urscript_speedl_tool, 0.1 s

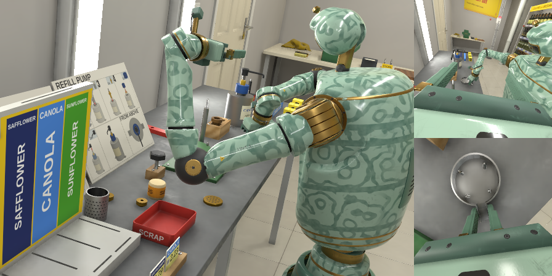R 253 618 1797, -11 97 21, 88 0 48, 22. L 78 221 1441, 55 7 83, 83 3 -55, 110. Base. Camera 639, 5 32 95, 99 -15 0

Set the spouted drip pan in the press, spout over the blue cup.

speedl(in_tool([-0.010, -0.031, -0.064, 0.03, -0.03, -0.17]), a=5) # right
rq_move(226) # right
speedl(in_tool([0.000, 0.000, 0.000, 0.00, 0.00, 0.00]), a=5) # left
rq_move(0) # left
set_base([0.000, 0.000, 0.00])
